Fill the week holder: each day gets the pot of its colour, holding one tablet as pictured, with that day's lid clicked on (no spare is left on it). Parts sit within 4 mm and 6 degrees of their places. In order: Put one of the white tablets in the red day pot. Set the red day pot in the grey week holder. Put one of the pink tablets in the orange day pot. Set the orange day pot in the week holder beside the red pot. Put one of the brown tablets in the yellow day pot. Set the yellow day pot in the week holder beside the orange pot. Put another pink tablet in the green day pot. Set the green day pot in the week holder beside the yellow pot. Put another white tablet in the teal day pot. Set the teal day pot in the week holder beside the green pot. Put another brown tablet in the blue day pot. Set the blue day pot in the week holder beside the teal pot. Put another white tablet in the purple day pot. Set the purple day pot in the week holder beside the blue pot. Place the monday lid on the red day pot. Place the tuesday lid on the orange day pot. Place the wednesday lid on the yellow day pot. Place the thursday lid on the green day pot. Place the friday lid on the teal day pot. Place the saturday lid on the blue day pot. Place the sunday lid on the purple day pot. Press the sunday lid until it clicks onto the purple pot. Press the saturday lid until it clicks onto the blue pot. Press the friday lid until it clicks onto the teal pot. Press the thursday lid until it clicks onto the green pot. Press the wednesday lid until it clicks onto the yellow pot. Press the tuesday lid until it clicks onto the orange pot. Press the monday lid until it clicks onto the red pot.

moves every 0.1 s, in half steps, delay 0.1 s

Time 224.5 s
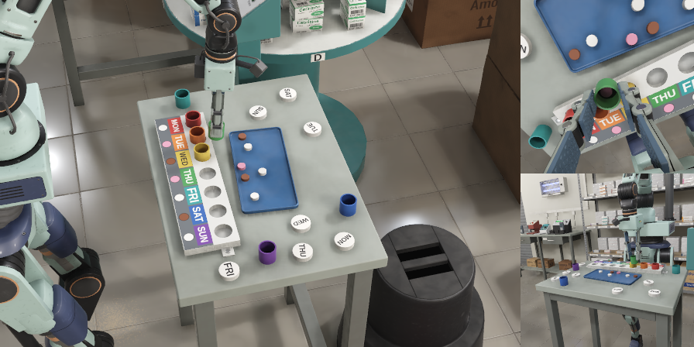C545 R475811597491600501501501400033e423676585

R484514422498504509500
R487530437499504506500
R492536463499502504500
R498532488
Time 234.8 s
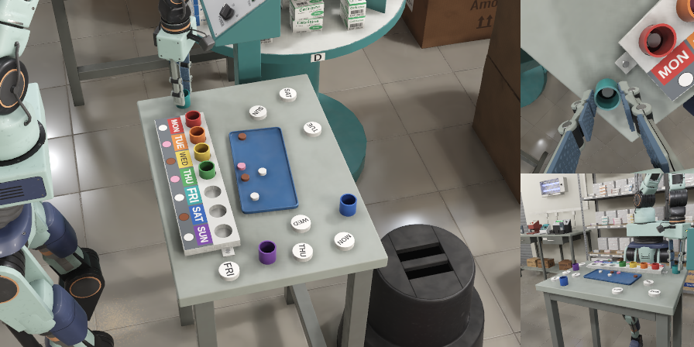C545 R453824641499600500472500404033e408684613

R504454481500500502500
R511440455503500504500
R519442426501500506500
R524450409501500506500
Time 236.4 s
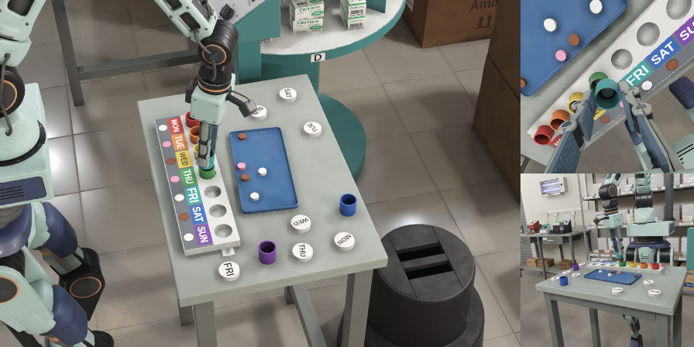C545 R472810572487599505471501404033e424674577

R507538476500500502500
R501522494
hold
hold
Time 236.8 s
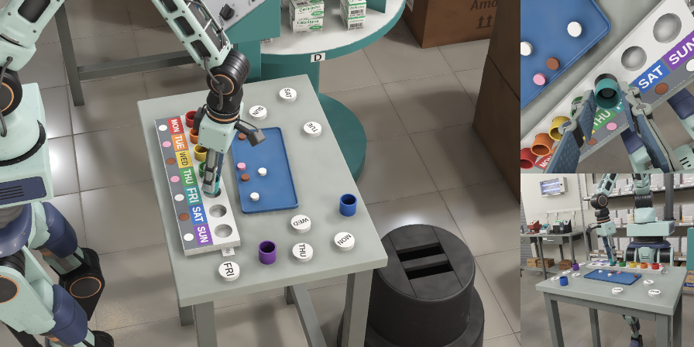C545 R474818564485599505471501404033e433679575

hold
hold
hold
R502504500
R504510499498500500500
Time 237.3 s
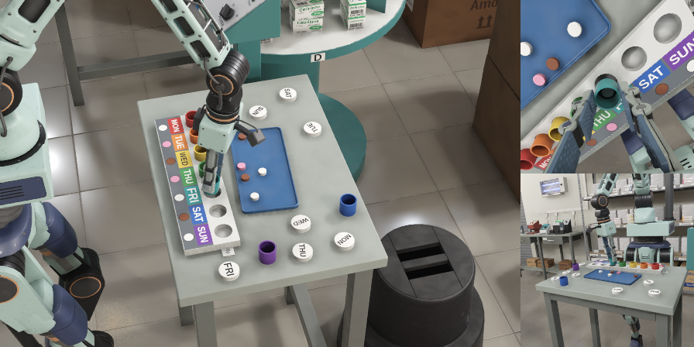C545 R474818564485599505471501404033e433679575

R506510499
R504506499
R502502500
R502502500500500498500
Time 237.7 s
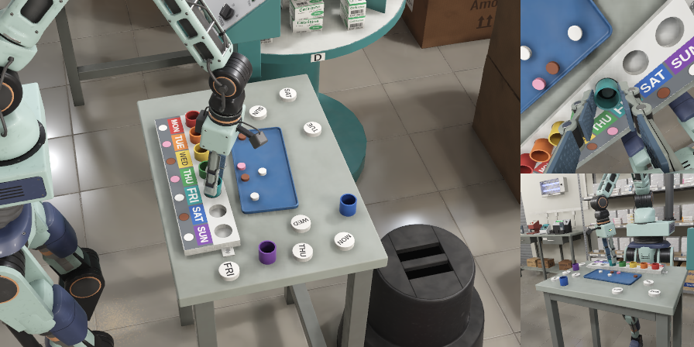C545 R475820564485599504471500404033e434681576

R498506500498500490500
R495508503495500485500
R493510504494500481500
R495512503494500481500
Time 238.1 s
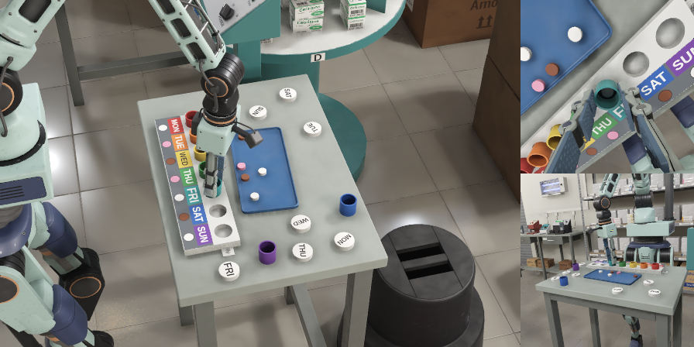C545 R474821564491600502471500404033e432679576

hold
R498502500499500496500
hold
R500500498
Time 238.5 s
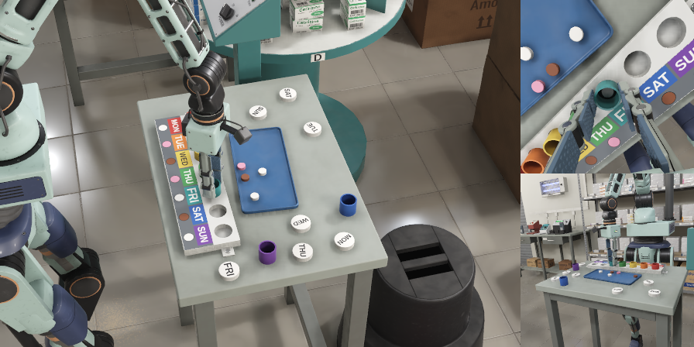C545 R474823565500600500471500404033e429677576

R500500498500500500510
R500500500500500500508
hold
hold
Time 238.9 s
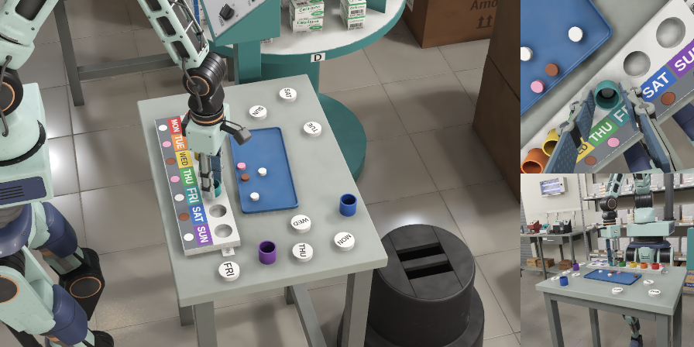C545 R474823565500600500471500404043e429677576

hold
hold
R500484500
R502466502
R512460510500498500500
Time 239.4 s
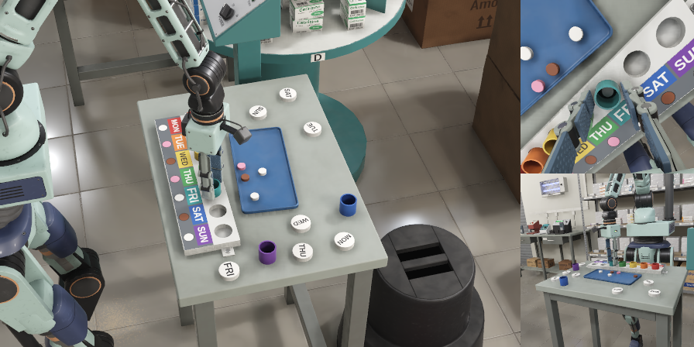C545 R474821565500600500471500404042e428676576

R529466520500494500482
R550486532500492500500
R562506542500492500500
R562526542500494502500
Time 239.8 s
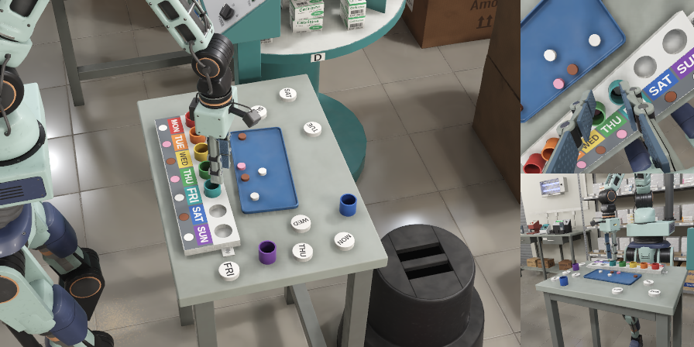C545 R480815569501600500475500403032e426675578

R553534536500494500500
R536534523500494500500
R517528513
R507516503
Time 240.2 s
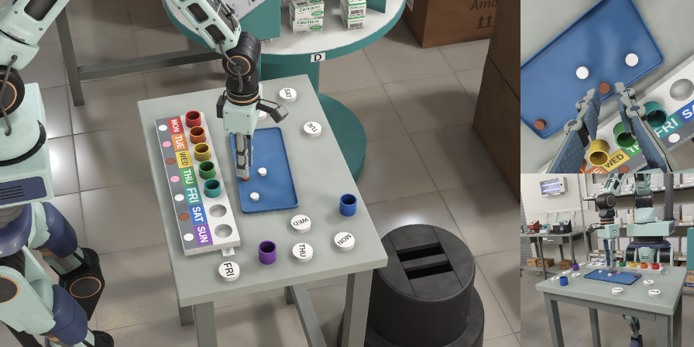C545 R491821577499600500479499402024e434684583

hold
R500498500
hold
hold
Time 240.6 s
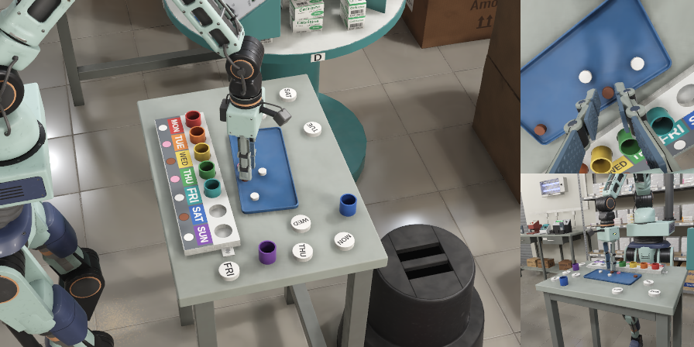C545 R491823577499600500480500402024e436685583

hold
R500510500
R502518500
R502522500
R500520500
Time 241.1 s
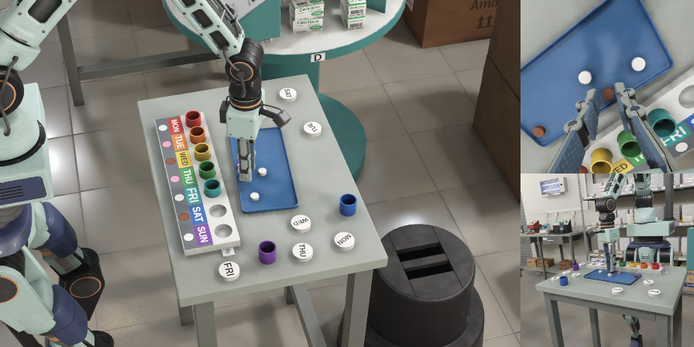C545 R492825577499600500480500402024e437686583

hold
hold
R500500500
R500500500500500498491
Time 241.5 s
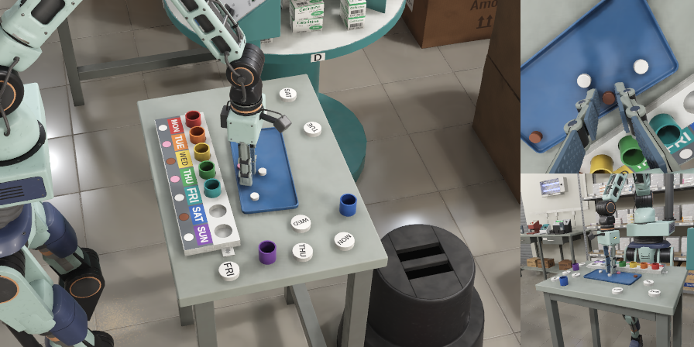C545 R492827577499600500480500402024e438688583

hold
R500500500
hold
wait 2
R505482497
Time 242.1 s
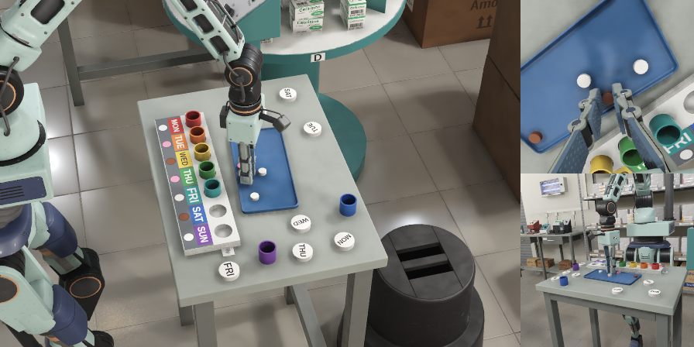C545 R492827577500600500480500402016e438688584

R515466493
R541460481500502500500
R567464469
R586474463500504502500
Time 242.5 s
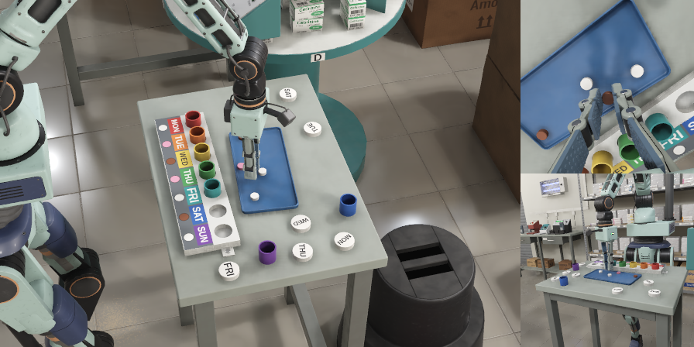C545 R496821575501600500479500402016e437686582

R591482458
R595486457500504500500
R595490457500504498500
R596496459500504498500e549566479
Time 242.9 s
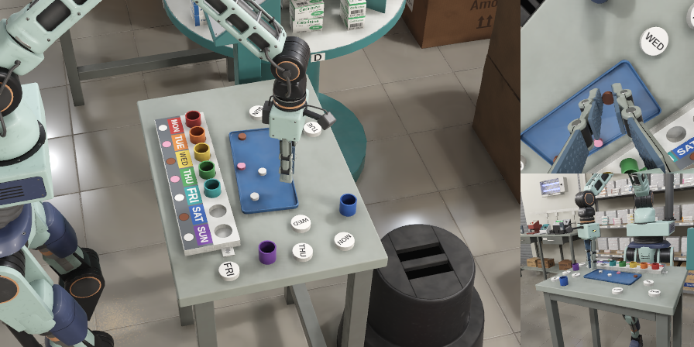C545 R515817567499600500477500403016e446694578

R594500460500504498500
R592506462500504498500
R584510464500504498500
R562516475
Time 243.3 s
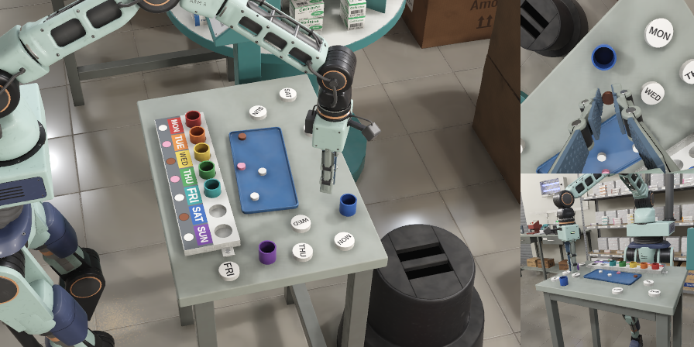C545 R535817558499600500473500404016e457710572

R540516485
R517510494
hold
hold
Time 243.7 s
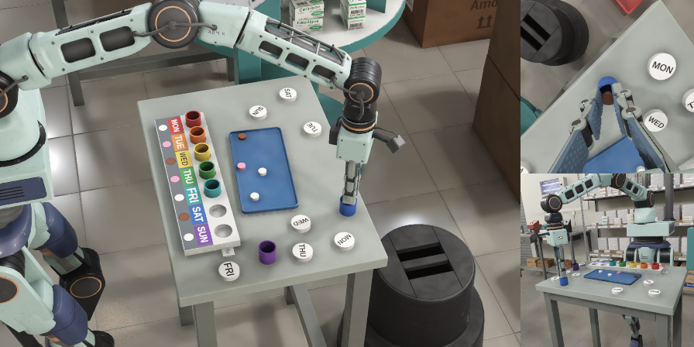C545 R544820554499600500473500404016e462722566

R502498502
hold
hold
R500500500500502500532
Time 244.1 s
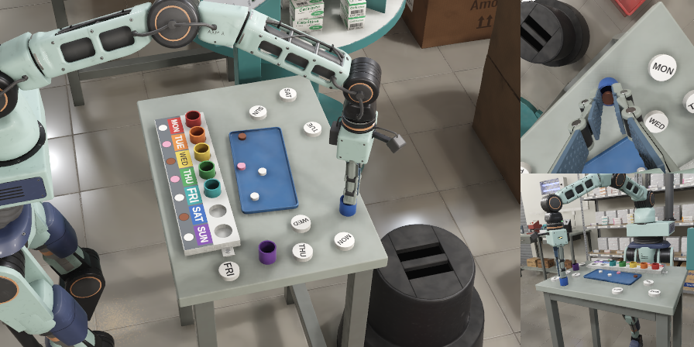C545 R545820554500600500473500404016e462722566

R500500500
R500500500500500500500
hold
hold
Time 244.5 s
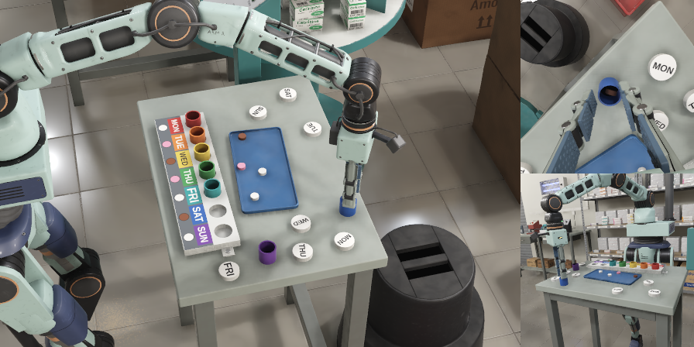C545 R545820554500600500472500404042e462722566

hold
hold
hold
hold
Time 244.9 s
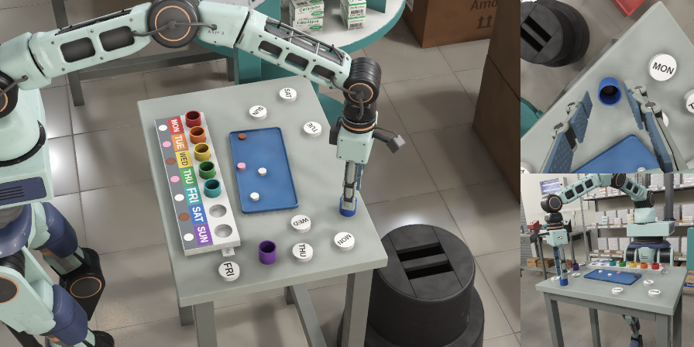C545 R545820554500600500472500404048e462722566

hold
hold
R498492498
R496486499
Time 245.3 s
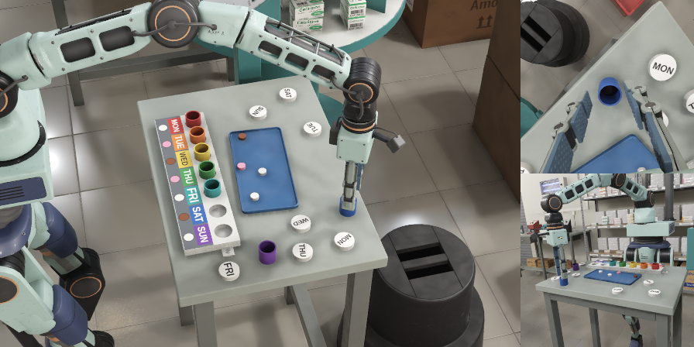C545 R545819554500600500472500404048e462722566

R496488499
R493496497
hold
hold
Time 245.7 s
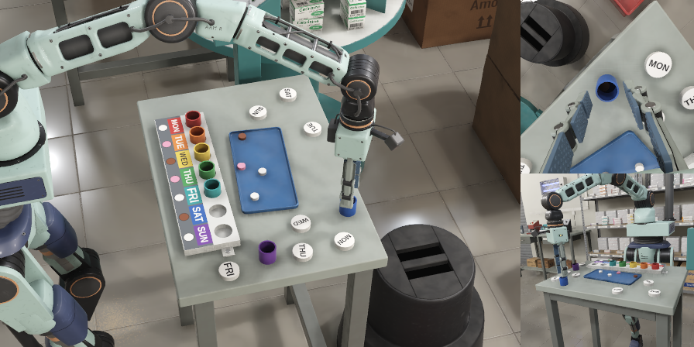C545 R544817553500600500472500404048e461719567

hold
R500512502
R500526502
R500532502
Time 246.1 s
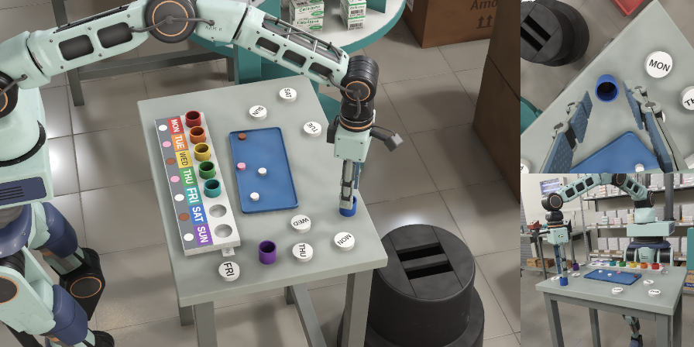C545 R543819554500600500472500404048e461720567

R500530500
R500516500
R500506500
hold
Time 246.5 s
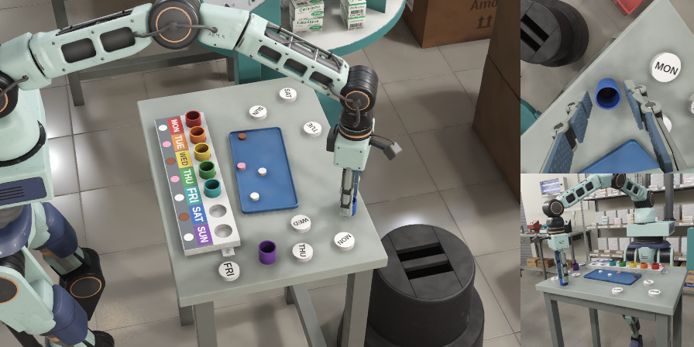C545 R544824554500600500472500404048e462723567

R500500500500500500479
hold
hold
hold
hold
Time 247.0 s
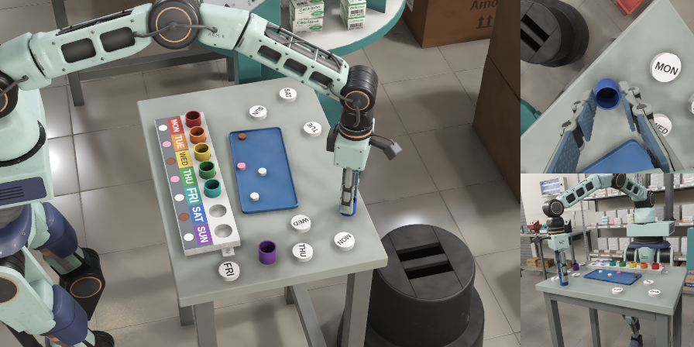C545 R544824554500600500472500404034e462723567

hold
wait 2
R495482497509500494500
R491462494516500490500
R472444492520500488500
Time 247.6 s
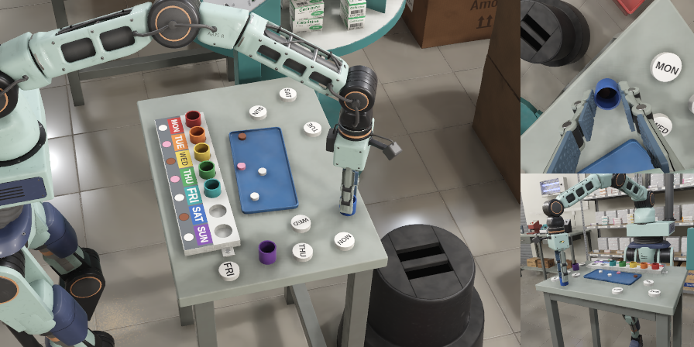C545 R543823554501600502472502404034e462720566

R447446493520500490500
R421456492520500490500
R402474492520500490500
R392490492524500489500
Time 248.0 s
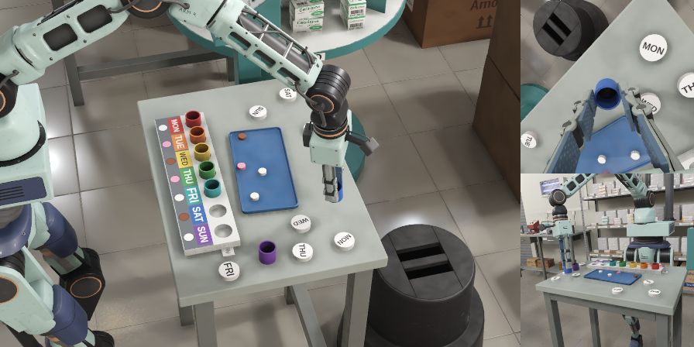C545 R533812552511598517473519406034e452698559

R390500491524500489500
R393502496506500499500
R400500503484500513500e460456543
R402498508475500519500
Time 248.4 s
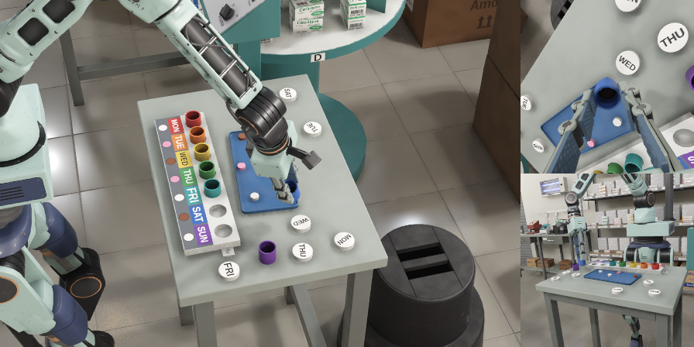C545 R510810550519594528475532409034e438682549

R401500505475500518500
R402504500475500518500
R409508503477500517500
R425522504482500520500
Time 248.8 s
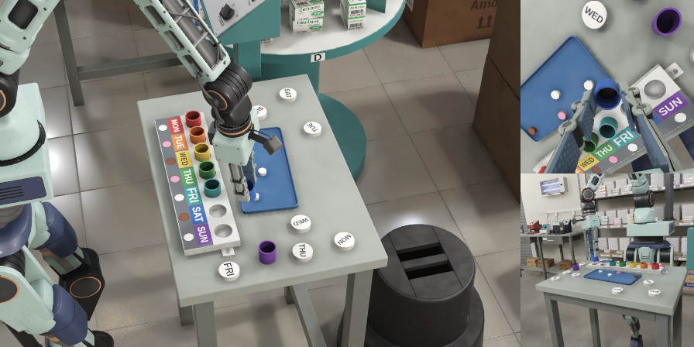C545 R489810551508599511472513405034e429674561

R445532499488500523500
R474536495498500527500
R495528497503500526500
R500516498505500515500
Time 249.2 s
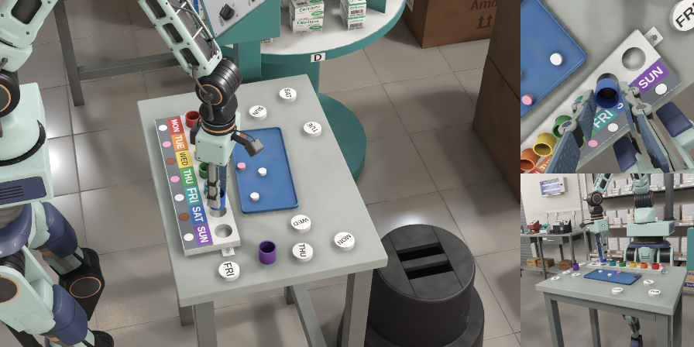C545 R477816551492600503471500404034e432677568

hold
R498500500
hold
hold
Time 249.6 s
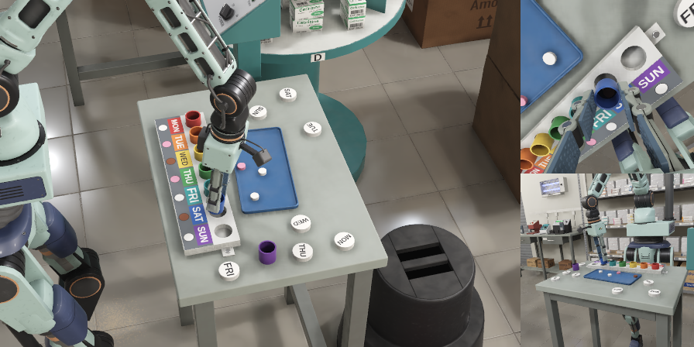C545 R477818551485599505471501404034e436680567

hold
R501480504486498501500
R501462506473498499500
R500460510469498498500
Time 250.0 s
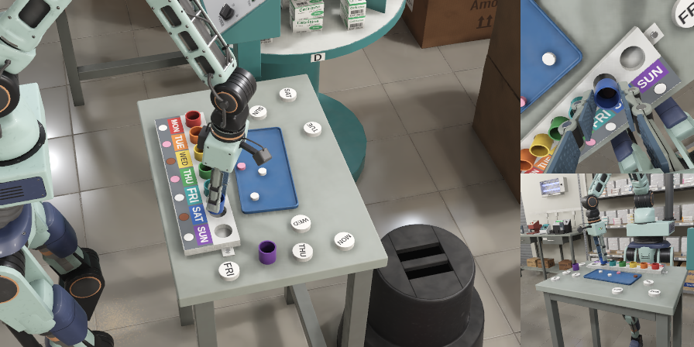C545 R477817551485599502472497404034e435680570

R500470508471498500500
R506484507473498506500
R508496507478498511500
R502504502495500503500
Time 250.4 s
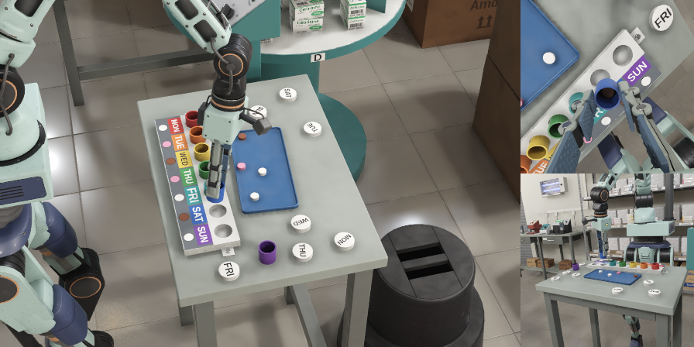C545 R477810553485597480473477406034e429679583

R499510494514500491500
R496520491527502490500
R500532492528502498500
R503534493529502504500
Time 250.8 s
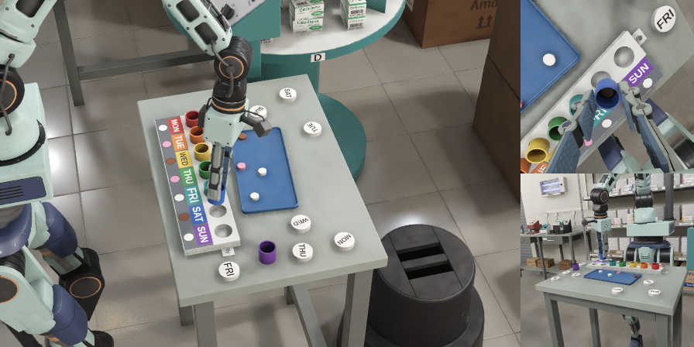C545 R477812552486598486473482405034e430679580

R501528494528502504500
R499514494518502500500
hold
hold
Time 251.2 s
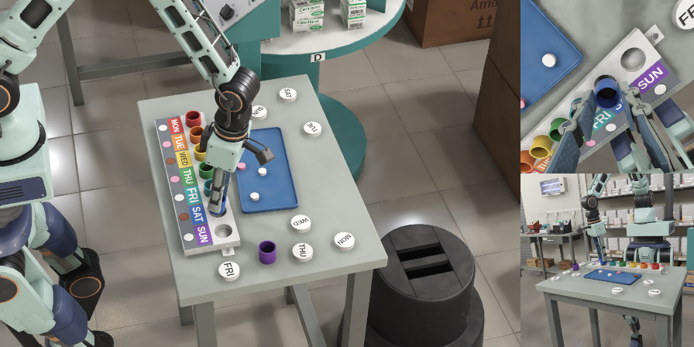C545 R478818551484599504472499404034e437681568

hold
R502506500
R502510500
R502508500
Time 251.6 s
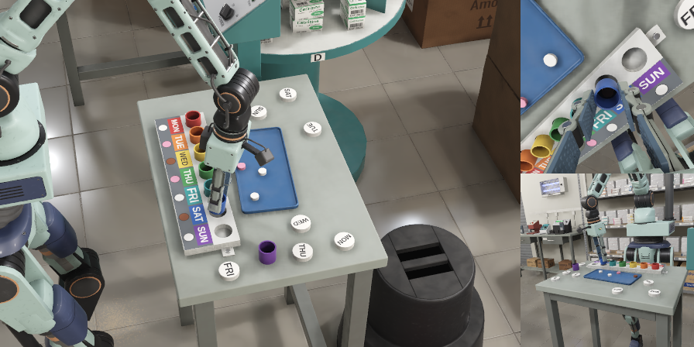C545 R478819551484599504472500404034e437681568

R502504500
R502504500
R502504500500500498500
R498506500498500490500
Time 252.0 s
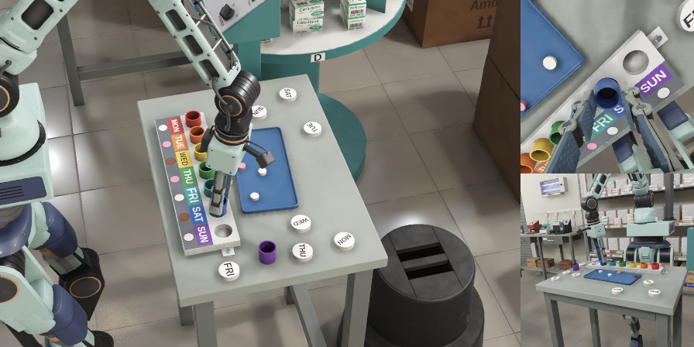C545 R478820551484599504472500404034e438682567

R494508501494500483500
R493510504494500481500
R493512504494498483500
R496506501498500488500
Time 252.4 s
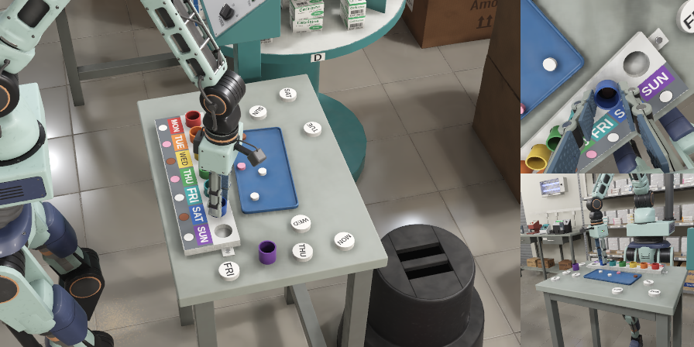C545 R477822551495600501471500404034e434679568

R500502500499500496500
hold
hold
R500502500500500500510
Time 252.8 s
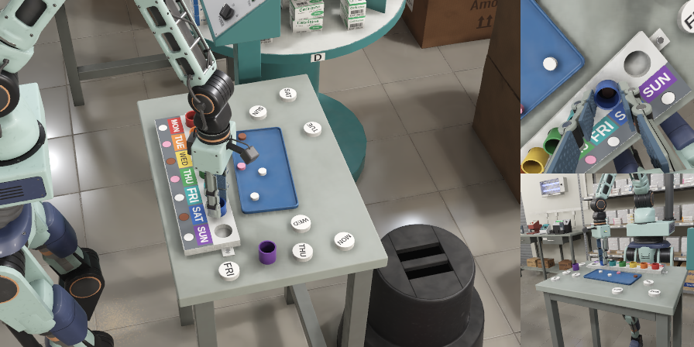C545 R477822551500600500472500404033e433678568

R500502498500500500508
hold
R500500500
hold
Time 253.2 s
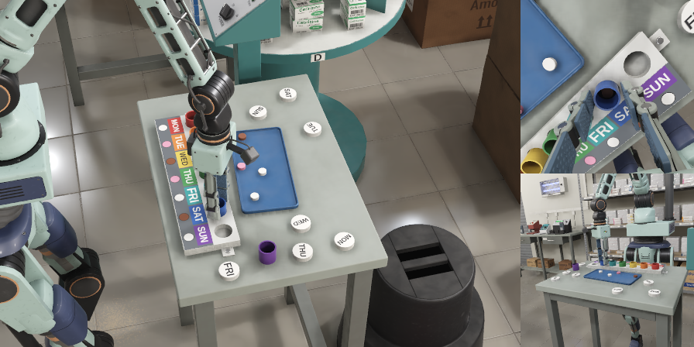C545 R477823551500600500472500404042e433678568

hold
hold
R500482500
R502466502
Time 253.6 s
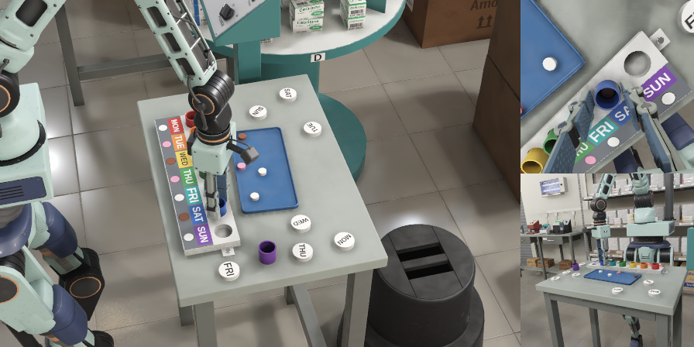C545 R477822551500600500472499404042e433678568

R512460510500496500500
R528466519500490500488
R552484532500488500500
R564506542500486500500
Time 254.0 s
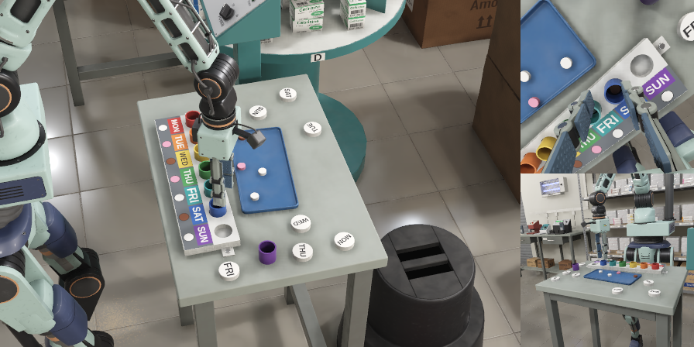C545 R481814554500600500476500403040e429675569

R564526542500484500500e540540526
R554534536500486500500
R534534524502490500500
R519528512502494498500
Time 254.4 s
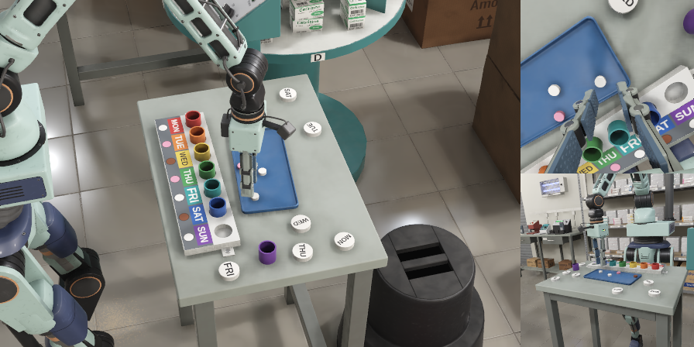C545 R494820562499600500487500401030e436683574

R507516503
hold
hold
hold
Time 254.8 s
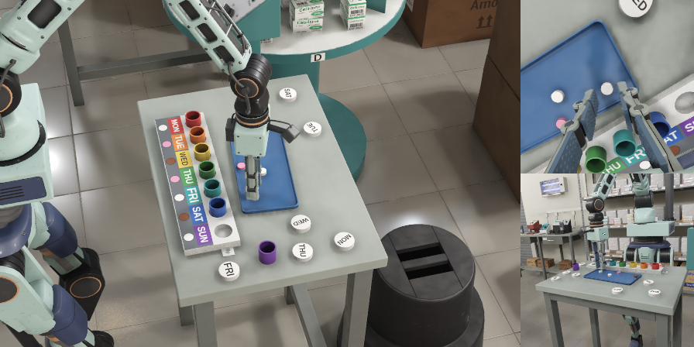C545 R495823563500600500488500401030e439686575

R502508500
R502516500
R502522500
R500520500
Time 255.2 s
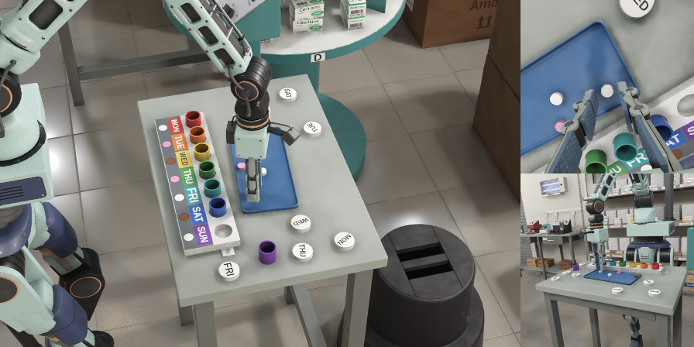C545 R495825563500600500488500401030e440686574

R500512498
hold
R500500500
R500500500500498500485
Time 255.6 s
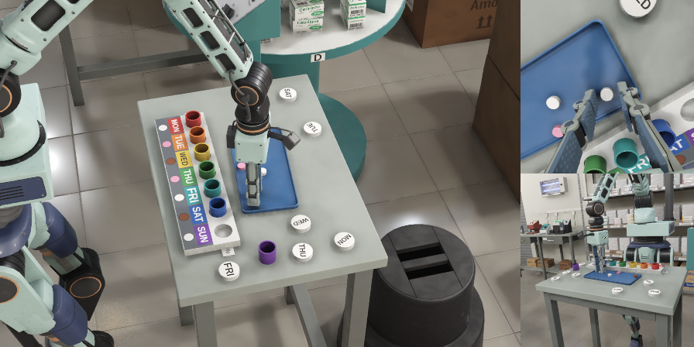C545 R495827563500600500488500401030e442688574

hold
R500500500
hold
hold
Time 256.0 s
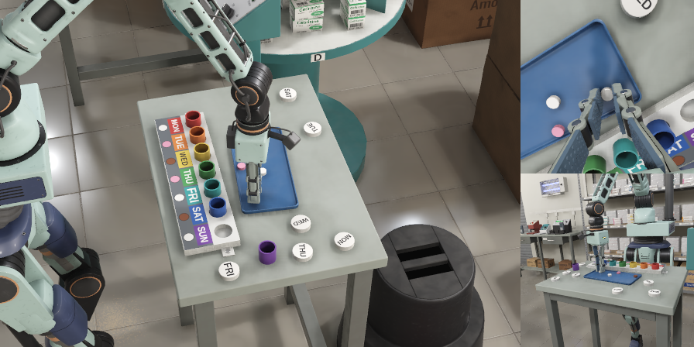C545 R495827563500600500489500401016e442688574

hold
R501486496
R501472487
R505464464
R509468437
